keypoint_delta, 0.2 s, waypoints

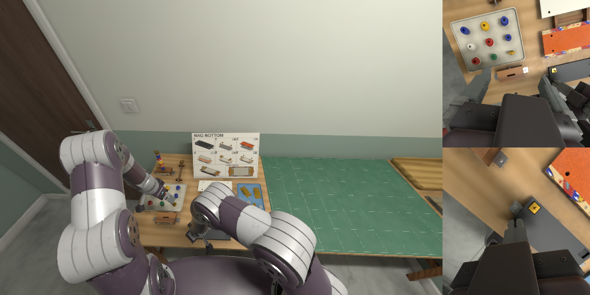R -126 845 283, -22 95 20, 65 -1 76, 3. L -272 695 396, 11 97 23, 90 -1 -43, 94. Base. Camera 886, 0 69 72, 100 0 0

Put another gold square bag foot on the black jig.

R500508500503500504498500497 L501500499499500502499499502 B501500501
